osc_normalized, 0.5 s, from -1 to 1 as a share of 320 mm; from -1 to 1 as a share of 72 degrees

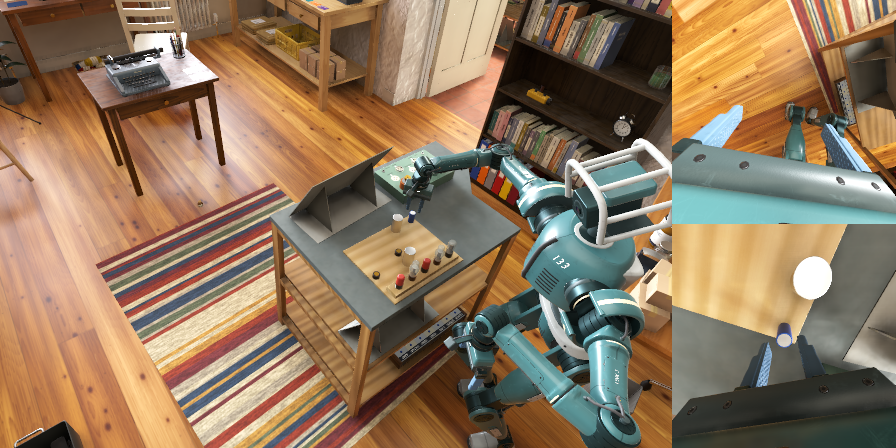R 406 -474 85, 0 1 -100, 94 -33 0, 37. L 367 270 208, 0 0 -100, 0 -100 0, 110. Base. Camera 769 847 1282, -3 -71 -70, -100 -1 5

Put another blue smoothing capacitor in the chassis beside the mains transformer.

[0.001, 0.001, -0.075, -0.010, 0.000, 0.000, 0.32, 0.000, 0.000, 0.000, 0.000, 0.000, 0.000, -1.00, 0.000, 0.000, 0.000]
